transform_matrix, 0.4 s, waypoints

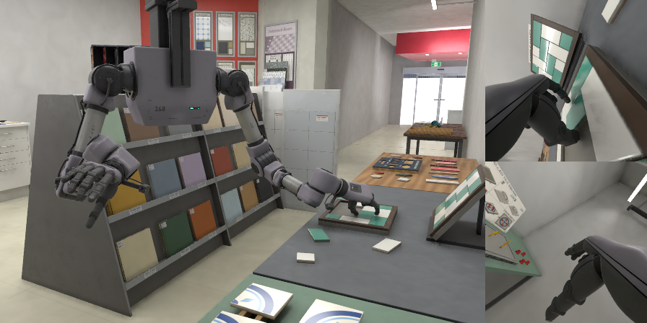R 547 -352 224, 57 -56 -61, 69 -8 72, 96, tips 15 -12 123, 26 105 124, 5 106 125, -16 106 122, -40 102 103. L 384 590 40, -26 61 -74, -73 -63 -26, 36, tips 13 -10 124, 23 -79 126, 5 -44 65, -12 -41 57, -28 -39 52. Base. Camera 1375 -436 467, -87 46 -18, 47 88 1
right matrix: 0.450 0.691 0.565 0.547 0.827 -0.085 -0.556 -0.352 -0.336 0.718 -0.610 0.224; gripper: 0.096; thumb: 0.015 -0.012 0.123; index: 0.026 0.105 0.124; middle: 0.005 0.106 0.125; ring: -0.016 0.106 0.122; little: -0.040 0.102 0.103
left matrix: 0.629 -0.731 -0.265 0.384 -0.476 -0.631 0.613 0.590 -0.615 -0.259 -0.745 0.040; gripper: 0.036; thumb: 0.013 -0.010 0.124; index: 0.023 -0.079 0.126; middle: 0.005 -0.044 0.065; ring: -0.012 -0.041 0.057; little: -0.028 -0.039 0.052
base: 0.000 0.000 0.000

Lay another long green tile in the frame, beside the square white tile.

right matrix: 0.450 0.691 0.565 0.546 0.827 -0.085 -0.556 -0.352 -0.336 0.718 -0.610 0.225
left matrix: 0.623 -0.733 -0.272 0.384 -0.478 -0.632 0.610 0.590 -0.619 -0.250 -0.744 0.048; gripper: 0.048; thumb: 0.016 -0.001 0.124; index: 0.024 -0.084 0.126; middle: 0.005 -0.044 0.073; ring: -0.012 -0.040 0.065; little: -0.027 -0.038 0.058
